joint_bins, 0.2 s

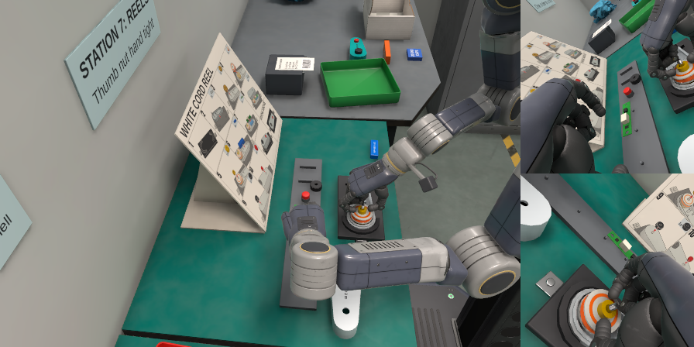R joints 7 -12 -54 105 -33 -67 38, 335 23 41, 3 0 -100, 98 17 3, 14, tips 17 27 107, 17 67 108, 6 43 74, -10 40 65, -22 40 58. L joints 25 24 -7 79 62 -107 -86, 452 168 121, 4 -34 -94, -10 93 -34, 41, tips 15 -9 117, 15 -85 118, 6 -44 74, -10 -40 66, -21 -39 60. Torso joints 744. Base. Camera 459 691 794, 12 -72 -69, -99 -11 -6

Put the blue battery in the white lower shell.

128 129 127 130 129 125 127 35 128 128 128 128 128 128 128 128 128 128 129 129 129 127 129 128 128 128 128 128 128 128 109 128 128 128 128 128 128 128 128 128 128 128 128 128 128 128 128 128 128 128
